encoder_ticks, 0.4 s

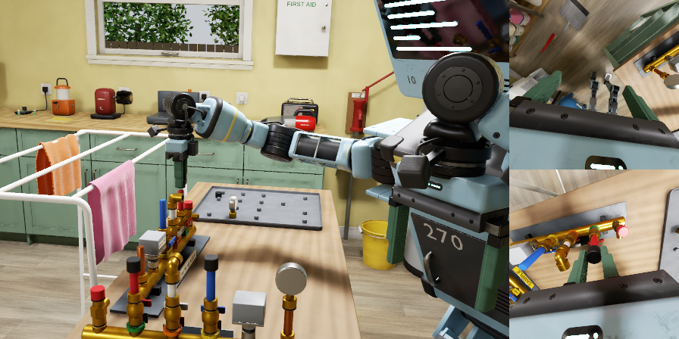R joints 108 72 -55 71 -102 113 34, 475 -615 213, -1 0 -100, -63 -78 0, 24. L joints 133 39 -72 96 -74 115 -118, 487 209 323, 0 0 -100, 0 -100 0, 110. Torso joints 384. Base. Camera 904 504 556, -49 -83 -25, -87 50 4
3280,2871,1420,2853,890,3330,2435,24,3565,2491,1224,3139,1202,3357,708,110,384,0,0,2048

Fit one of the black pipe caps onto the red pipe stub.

3259,2884,1420,2871,898,3306,2447,12,3565,2492,1224,3138,1202,3357,708,110,384,0,0,2048
